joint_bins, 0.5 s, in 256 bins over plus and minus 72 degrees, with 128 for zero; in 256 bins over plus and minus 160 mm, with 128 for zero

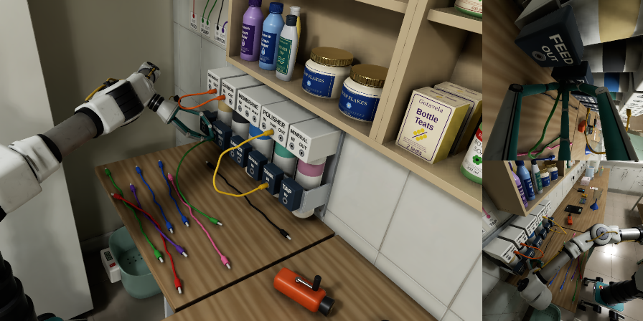R joints 106 -22 -114 43 -121 97 -34, 737 95 114, 63 -61 -49, -16 -71 68, 7, tips 0 -14 197, 6 6 197, 0 7 194. Torso joints 288. Base. Camera 126 -899 780, 51 67 -54, 82 -57 8

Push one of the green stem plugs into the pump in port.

128 128 128 128 128 129 128 15 128 102 138 156 146 145 107 145 141 128 128 128 128
